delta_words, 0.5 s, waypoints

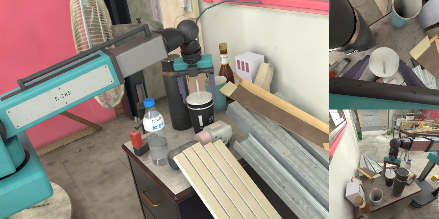R 29 566 1153, 3 99 17, 99 0 -17, 94. Camera 718, -8 45 89, 98 17 0

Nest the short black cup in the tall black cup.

R right 0 tipaway 0 open 14
